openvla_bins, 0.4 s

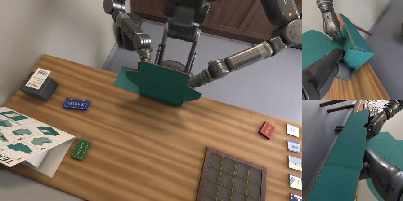R -21 -87 847, -36 84 40, 85 47 -24, 0, tips 8 40 122, 17 52 124, 7 45 62, -10 43 56, -22 42 51. L 173 -30 834, -13 73 67, 96 27 -11, 7, tips 12 -38 121, 21 -60 122, 3 -61 125, -12 -61 121, -28 -65 109. Base. Camera 1590, 1 -41 -91

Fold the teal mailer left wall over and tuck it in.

128 128 128 128 128 128 0 128 128 128 128 128 128 128 128 128 128 128 128 128 128 128 129 127 127 128 128 128 0 128 135 133 128 124 130 128 126 129 128 128 128 128 131 128 128 128 128
